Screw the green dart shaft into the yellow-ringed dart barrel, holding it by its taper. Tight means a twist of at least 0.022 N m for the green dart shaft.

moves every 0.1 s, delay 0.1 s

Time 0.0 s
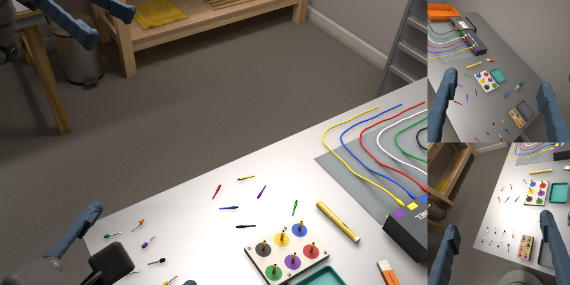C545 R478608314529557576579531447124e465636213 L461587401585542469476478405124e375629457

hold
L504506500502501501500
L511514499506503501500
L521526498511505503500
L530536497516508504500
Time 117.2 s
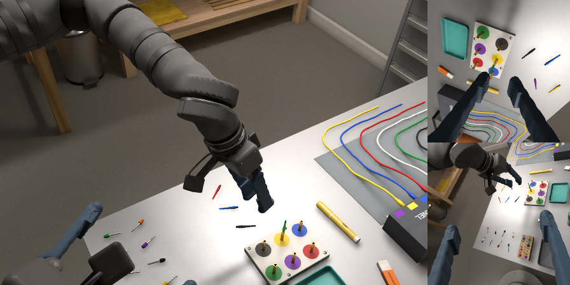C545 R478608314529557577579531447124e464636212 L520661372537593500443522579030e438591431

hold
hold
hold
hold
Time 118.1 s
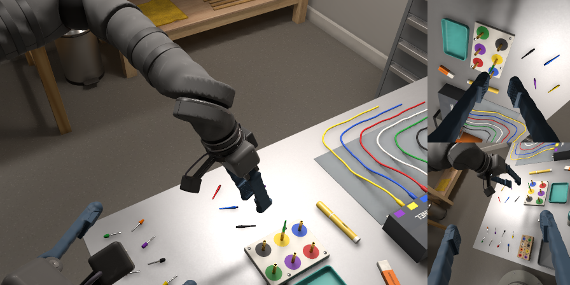C545 R478608314529557576579531447124e465636212 L520661372537593501444522580030e438590431

done
